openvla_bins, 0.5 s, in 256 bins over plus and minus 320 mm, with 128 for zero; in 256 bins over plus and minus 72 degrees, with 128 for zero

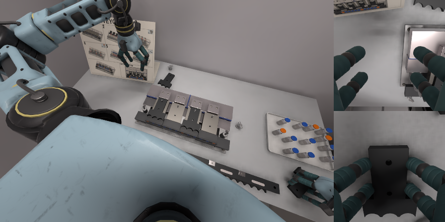R 538 305 445, 0 44 90, -51 -77 38, 38, tips 19 -27 130, 19 27 131, -19 27 131, -19 -27 131. L -138 -213 500, 0 44 90, 95 29 -14, 55, tips 19 36 131, 19 -36 131, -19 -36 131, -19 36 131. Base. Camera 550, 0 -44 -90

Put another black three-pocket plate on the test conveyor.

125 121 119 128 128 128 51 128 128 128 128 127 128 128 128 128 128 128 128 128 128 128 128 128 128 128 128 128 128 128 128 128 128 128 128 128 128 128 128 128 128
